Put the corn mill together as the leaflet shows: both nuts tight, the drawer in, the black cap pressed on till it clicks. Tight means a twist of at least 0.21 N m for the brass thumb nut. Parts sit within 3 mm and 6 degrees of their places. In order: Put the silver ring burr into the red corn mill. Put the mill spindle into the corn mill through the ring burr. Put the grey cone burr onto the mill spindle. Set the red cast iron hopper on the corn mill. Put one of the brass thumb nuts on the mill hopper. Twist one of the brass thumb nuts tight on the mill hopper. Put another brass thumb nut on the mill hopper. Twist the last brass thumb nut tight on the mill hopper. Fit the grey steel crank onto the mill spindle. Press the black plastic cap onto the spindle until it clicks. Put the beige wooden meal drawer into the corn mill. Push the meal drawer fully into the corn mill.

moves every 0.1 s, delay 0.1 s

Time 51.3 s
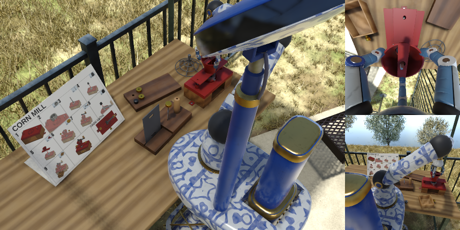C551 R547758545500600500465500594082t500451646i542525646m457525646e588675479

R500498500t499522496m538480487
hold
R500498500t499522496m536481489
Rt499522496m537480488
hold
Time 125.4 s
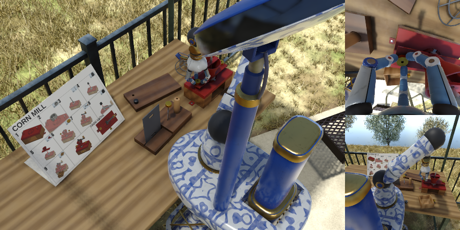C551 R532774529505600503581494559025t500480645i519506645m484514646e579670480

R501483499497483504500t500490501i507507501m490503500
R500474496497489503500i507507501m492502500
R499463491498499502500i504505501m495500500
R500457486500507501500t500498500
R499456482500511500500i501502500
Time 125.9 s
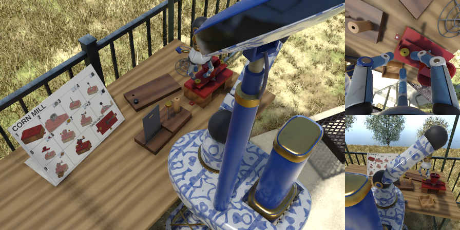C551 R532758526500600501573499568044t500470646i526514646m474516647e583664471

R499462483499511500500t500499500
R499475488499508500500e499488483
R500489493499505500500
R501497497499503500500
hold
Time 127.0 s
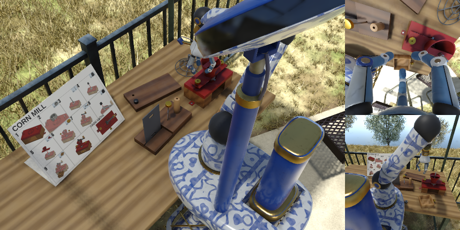C551 R534747516500600500581500559046t500469646i527515646m473515647e585658456

B455515502
B456515502
B463512501
B475508501
hold
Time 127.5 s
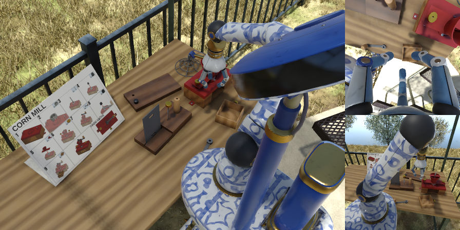C551 R545747495500600500581500559046t500469646i527515646m473515647e595657438

hold
hold
hold
R500499499
hold
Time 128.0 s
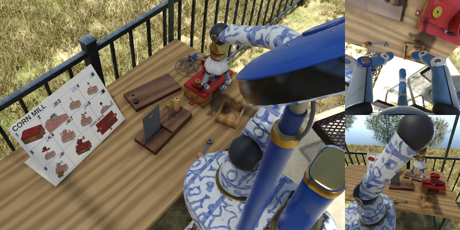C551 R546747494500600500581500559046t500469646i527515646m473515647e596658437

hold
hold
R500501496500503500500
R500505490500506500500
R499517482500511500500
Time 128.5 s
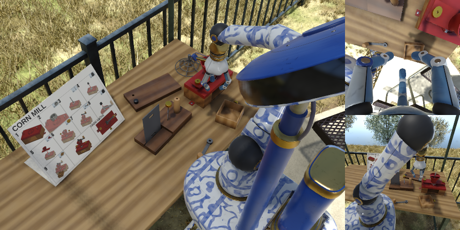C551 R545748493500600500582500557046t500469646i527515646m473515647e595657436

R499529475500515500500
R499537471500518500500
R499538470500519501500
R499539470500519501500
R499540471500518501500
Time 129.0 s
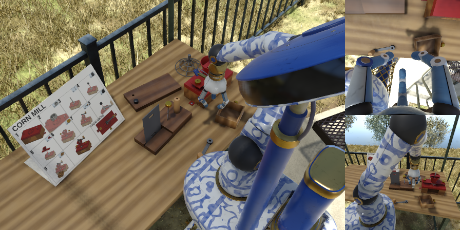C551 R545765479500600500596500529046t500469646i527515646m473516647e590653435

R499541474500516500500
R499543478500513500500
R499545485501509500500
R499542491501506500500
R500533495
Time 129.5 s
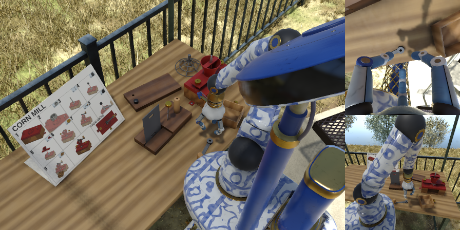C551 R544788468500600500600500505046t500469646i527515646m473516647e580658448

R500522497500501500500
R500510499
R500503500
hold
hold
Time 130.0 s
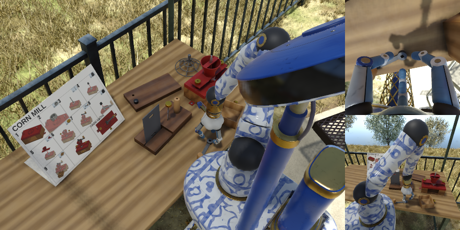C551 R544797467500600500600500503046t500469646i527515646m473516647e577662453

R500505500t500502500i498499500m502499500
R500511499t500504500i496498500m504497500e485503507
R500512499t500504500
R500507500t500504500i496498500m504497500
Rt500504500i496498500m505498500
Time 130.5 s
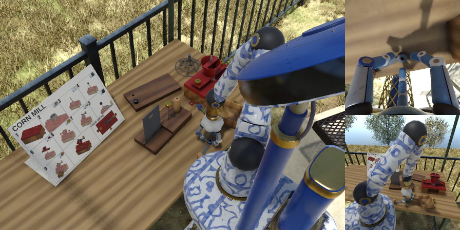C551 R544801467500600500600500503038t500473646i524514646m477513647e573663456

Rt500504500i496498500m505498500
Rt500504500i496498500m505498500
Rt500504500i496498500m504497500
Rt500504500i496498500m504497500
Rt500504500i496497500m504497500
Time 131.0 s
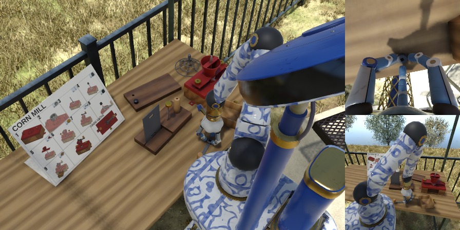C551 R544801467500600500600500503025t500479646i518511646m483510647e573663456

Rt500504500i496497500m505497500
Rt500504500i496497500m505497500
Rt500504500i496498500m505497500
Rt500504500i496498500m505497500
Rt500504500i496498500m505497499
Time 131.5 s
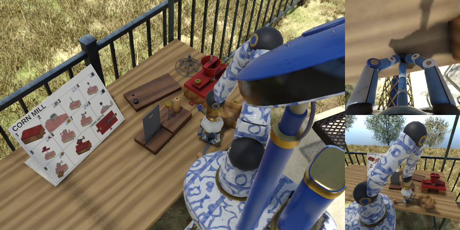C551 R544801467500600500600500503013t500485646i513507647m489506647e573663456

Rt500504500i496497500m505497499
Rt500504500i496497500m505498500
Rt500504500i495497500
R500499500500499500500t500497500i503502500m494504500
R500495499500496500500t500491500i508505499m489506499
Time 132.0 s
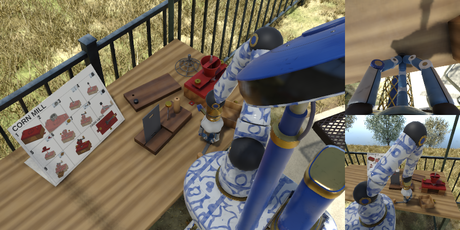C551 R544801467500600500600500504001t500490647i508504648m494503648e573663456

R499492498500494500500t500485500i513508499m485509499
R499492498500492500500t500483500i516509500m483510500
R500495499500492500500t500487500i512507500e510500497
hold
hold
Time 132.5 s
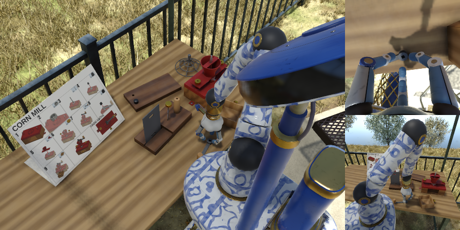C551 R544798466500600500599500515042t500470647i525514646m475514646e576662454

hold
R500499500i501501500
hold
hold
R500505500t500504500i497499500m503498500
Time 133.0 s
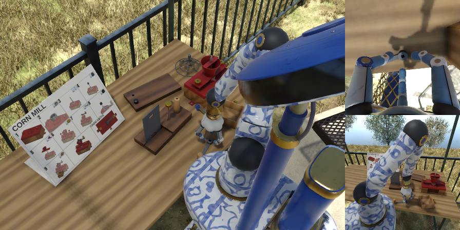C551 R544798466500600500599500515046t500469647i527515646m474515647e576662453

R500510500500499500500t500505500i496498500m504497500e502510510
R500512500t500505500e505513512
R500511500t500505500i496497500m504498500
R500509500t500505500i496498500m504498500e494506507
R500505501t500505500i496498500m504498500e488500503
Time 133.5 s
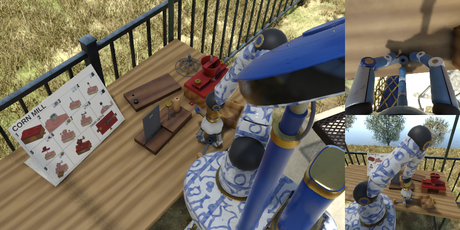C551 R544803466500600500599500516033t500477647i522513646m479512647e576667458

Rt500505500i496498500m504498500e491498501
Rt500505500i496497500m504498500
Rt500505500i496497500m504498500
Rt500503500i496497500m505497500
Rt500506497i493496496m508495496
Rt500519490i478487486m523487485
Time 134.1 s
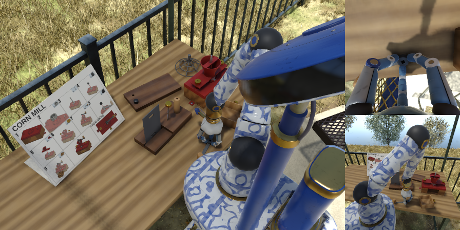C551 R544804466500600500599500516023t500482647i517510647m483510648e574666459

Rt500529481i466480472m535480471
Rt500532478i463479468m537479467
Rt500531479m536479468
Rt500530480
Ri464479469
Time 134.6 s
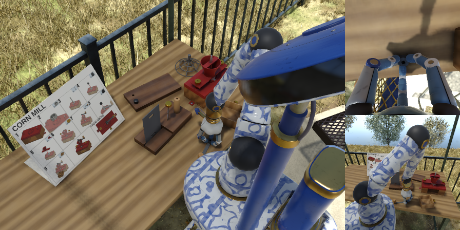C551 R544804466500600500599500516018t500485645i516509645m485509646e574666459

R500499500
R500493499e506497495
R500485500e510491488
R500473501500499500500e513483478
R500462504500496500500
R500454510499489500500
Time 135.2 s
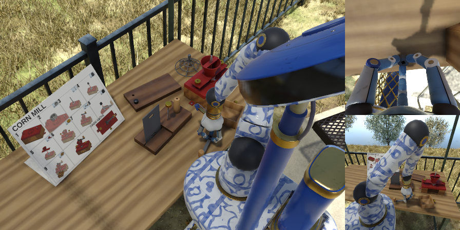C551 R544795467500600501598500518018t500485645i516509645m485509646e577662453

R501452517499482500500
R501459522499476500500
R501467526499473500500
R500475528499472500500
R501481527499472500500
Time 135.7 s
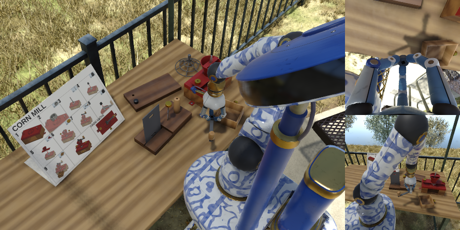C551 R544774477500600501584499554018t500485645i516509645m485509646e589656439

R501484527499472500500
R501486527499472500500
R501486527500472500500i463480470
R500486527500472500500e512517513
R501487526500473499500e509518514
